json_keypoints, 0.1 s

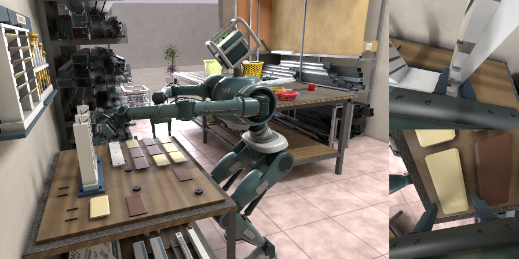R 384 -202 41, -1 0 -100, 100 -1 -1, 74. L 757 -15 109, 82 -1 -57, -1 -100 0, 23. Base. Camera 704 1266 532, -31 -90 -30, -94 34 -3
{"right": {"points": [384.7, -202.3, 160.6, 336.8, -201.4, 41.0, 430.6, -202.1, 40.2]}, "left": {"points": [658.1, -13.9, 176.6, 756.9, -36.2, 108.7, 757.3, 6.6, 108.8]}, "base": [0.0, 0.0, 0.000]}

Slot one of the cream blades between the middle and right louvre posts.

{"right": {"points": [384.5, -202.4, 150.6, 351.3, -201.6, 30.8, 416.1, -202.0, 30.4]}, "left": {"points": [658.0, -13.9, 168.4, 756.9, -29.6, 100.7, 757.2, 0.1, 100.7]}, "base": [0.1, 0.2, 0.000]}
